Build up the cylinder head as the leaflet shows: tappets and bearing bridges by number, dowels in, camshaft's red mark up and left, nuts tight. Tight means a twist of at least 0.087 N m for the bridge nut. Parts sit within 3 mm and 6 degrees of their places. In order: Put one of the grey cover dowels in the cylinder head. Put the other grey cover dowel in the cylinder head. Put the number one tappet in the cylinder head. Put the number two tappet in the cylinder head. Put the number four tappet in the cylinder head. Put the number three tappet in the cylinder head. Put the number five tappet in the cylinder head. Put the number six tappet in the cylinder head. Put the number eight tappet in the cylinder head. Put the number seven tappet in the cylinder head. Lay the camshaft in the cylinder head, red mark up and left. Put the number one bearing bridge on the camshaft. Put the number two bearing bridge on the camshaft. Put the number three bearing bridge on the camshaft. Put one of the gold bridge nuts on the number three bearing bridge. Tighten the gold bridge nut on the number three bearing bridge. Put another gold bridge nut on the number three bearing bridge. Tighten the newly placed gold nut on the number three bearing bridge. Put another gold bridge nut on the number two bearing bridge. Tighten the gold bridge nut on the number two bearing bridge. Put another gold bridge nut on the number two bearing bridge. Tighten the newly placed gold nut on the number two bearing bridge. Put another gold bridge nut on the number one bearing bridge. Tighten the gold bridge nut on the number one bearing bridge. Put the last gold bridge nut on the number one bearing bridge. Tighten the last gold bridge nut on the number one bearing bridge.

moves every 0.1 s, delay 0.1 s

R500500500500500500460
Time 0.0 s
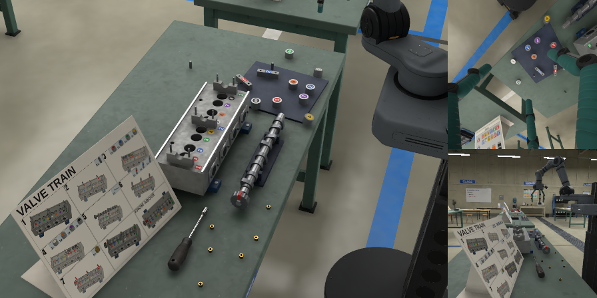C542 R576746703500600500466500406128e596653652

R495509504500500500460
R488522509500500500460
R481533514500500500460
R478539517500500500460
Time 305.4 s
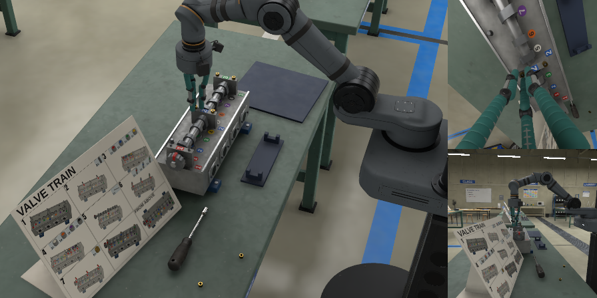C542 R479788624500600500599500513016e533701606

R500500500500470500483
R499500499499485500500
R500500500
R500500500500500500500
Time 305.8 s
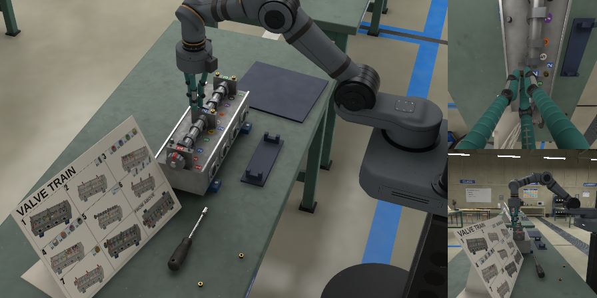C542 R479788624501600500592500540010e533701607

hold
hold
hold
hold
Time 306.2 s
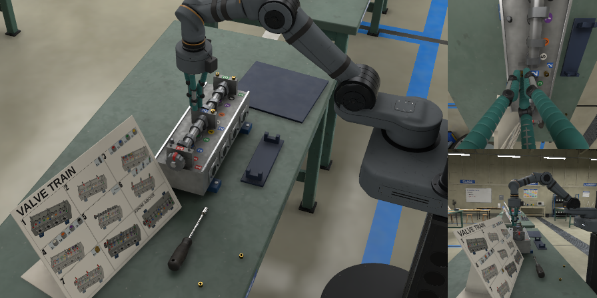C542 R478788624501600500592500540008e533701607

R501500500500502500500
R501500500500514500500
R501500500500529500500
R501500500500542500500
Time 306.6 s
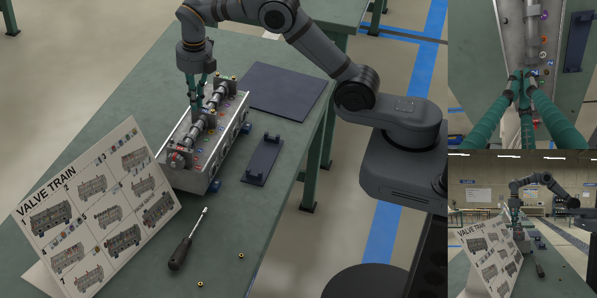C542 R478788624500600500598500518008e533701606

R501500500500552500500
R501500500500556499500
R501500501500556499500e496504493
R501500501500556500500
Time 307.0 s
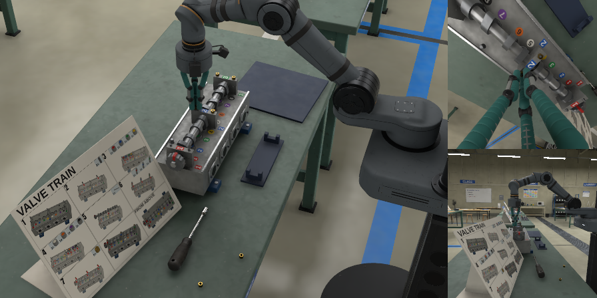C542 R478788624501600500580499440008e532702604

R501500500501556500500
R501500500500556500500
R501500501500556500500
R501500501500556500500
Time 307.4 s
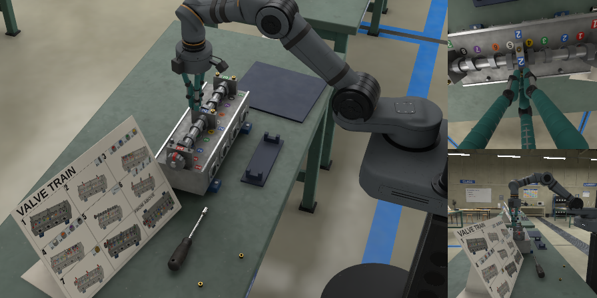C542 R478788624500600500517500402008e532703602

R501500501500556500500
R501500501500556500500
R501500501500556499500
R501500501500556499500
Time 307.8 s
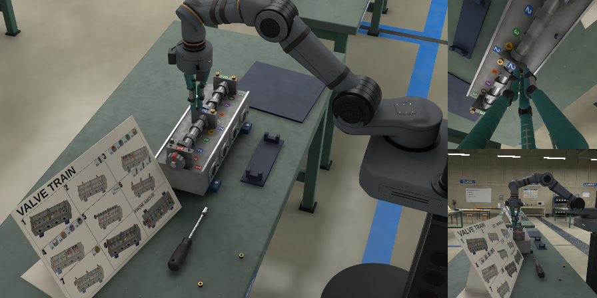C542 R478788624501600499429500430008e531705600

R501500501501556500500e499507493
R501500501501556500500
R501500501501556500500
R501500501501556500500
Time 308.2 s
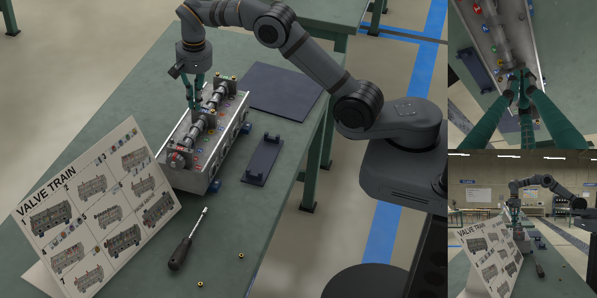C542 R478788624500600499400500509008e531708598

R501500501501556499500
R501500501500556499500
R501500501500556500500
R501500501501556500500
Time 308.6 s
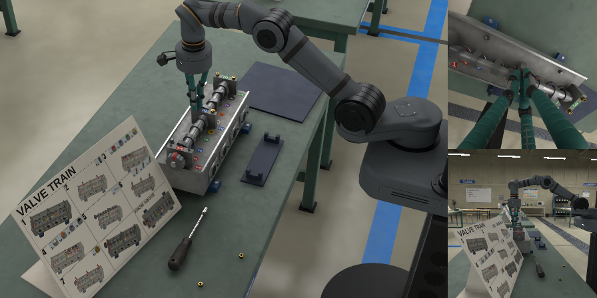C542 R478788624500600499442501581008e530710597

R501500501501555499500e498512496
R501500501500544499500
R501500501500531500500
R501500501501517500500
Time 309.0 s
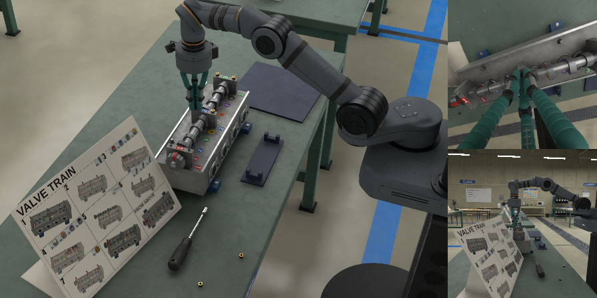C542 R478788624500600499503501600009e530714596

hold
hold
R501500501500500500510
hold
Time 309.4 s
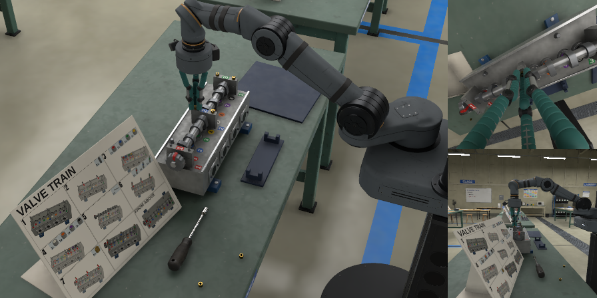C542 R478788624500600500508500600010e530714596

hold
hold
R500498498500499500500
R503488490500493500500
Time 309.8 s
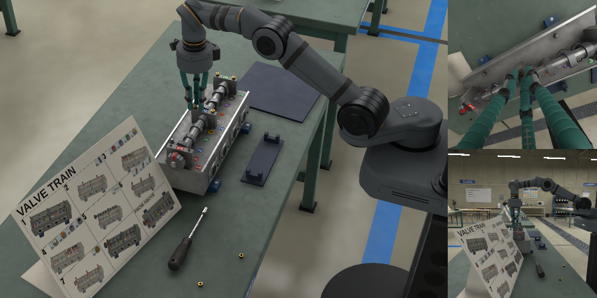C542 R479788624500600500508500600020e530714596

R506478479500485500500
R509477467500476500500
R512482458500469499500
R513489455500466499500
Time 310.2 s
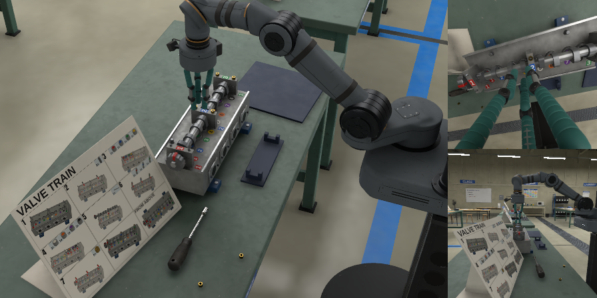C542 R483779610500600500473500596020e536704585

R513497455500466499500
R514505455500466499500
R514511454500466499500
R514515454499466499500
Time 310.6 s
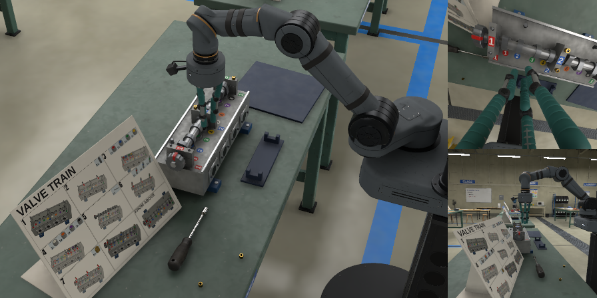C542 R489781591500600500428500570020e544697571

R513518455499467500500
R513520456500467500500
R514522455500467499500
R513523455500467499500
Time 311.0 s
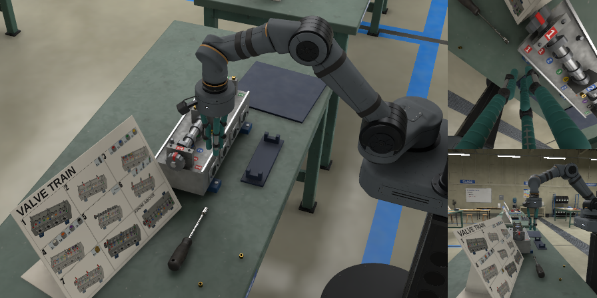C542 R496790571501600500403501525020e549695559

R513523456500467500500e507504474
R513523457499468500500
R514523456499468500500
R513524456500467500500
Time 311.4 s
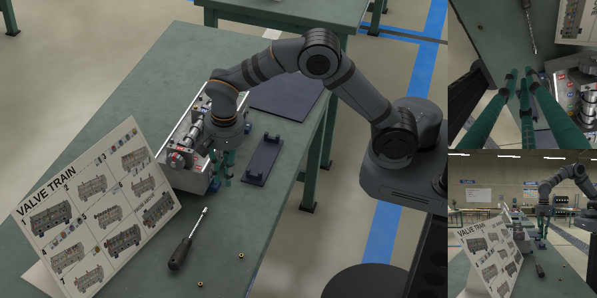C542 R501799554501600500402501481020e551696551

R513524456500467500500
R513523456499467500500
R513523457499468500500
R512523458500468500500
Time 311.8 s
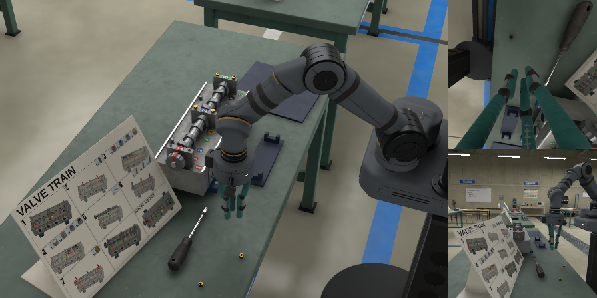C542 R508810534501600500424501435020e553699540

R512523459500470500500
R509521469499477500500
R506518481499486501500
R502511492499494501500
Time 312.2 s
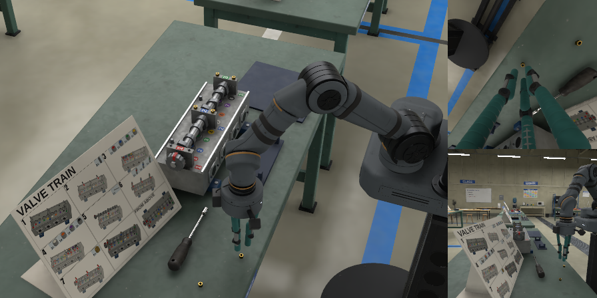C542 R513821518501600501457501410020e552704528

R501503498499498500500
hold
hold
R500500500
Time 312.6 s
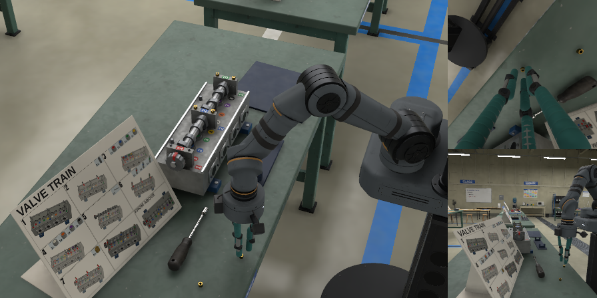C542 R513821518501600500459500409020e552705528

hold
R499501500
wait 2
R500500500
hold
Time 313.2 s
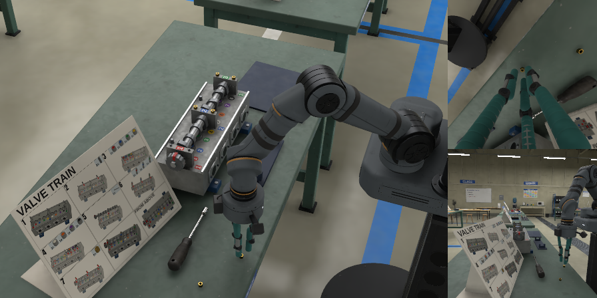C542 R513822518501600500459500409020e552705528

hold
R500508500
R500515500e497511498
R500515499
R501511499
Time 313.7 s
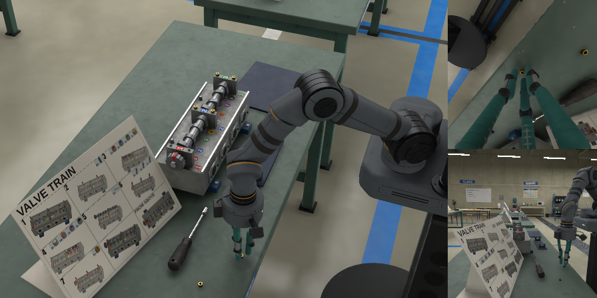C542 R513826518501600500459500409020e551707527

R500506500
hold
hold
R500500500500500500480
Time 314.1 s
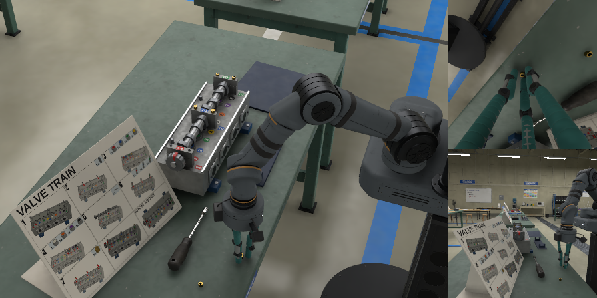C542 R513828518501600500459500409020e550710527

hold
hold
hold
hold
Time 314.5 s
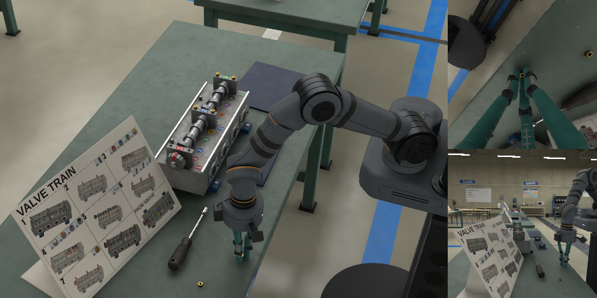C542 R513828518501600500459500409011e550710527

hold
hold
hold
hold
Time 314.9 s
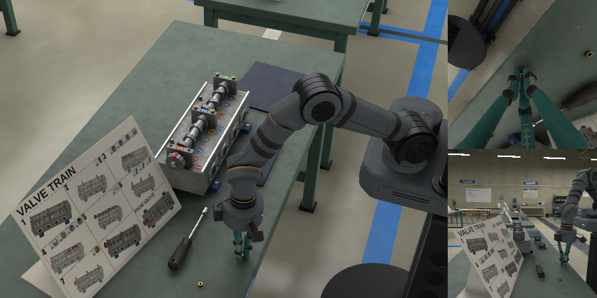C542 R513828518501600500459500409009e550710527

hold
hold
hold
R497486506500492500500
R492472514500482500500
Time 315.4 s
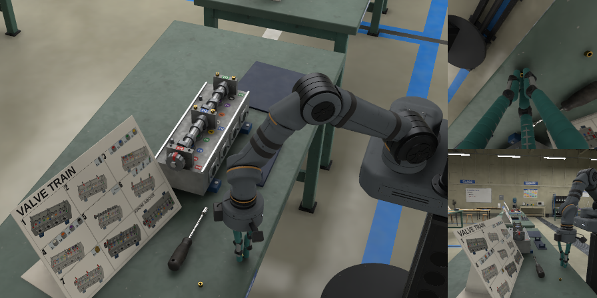C542 R512826518500600500464500407008e550708528

R488469521500474500500
R486473525500468500500
R485475526500465499500
R484475527500464499500
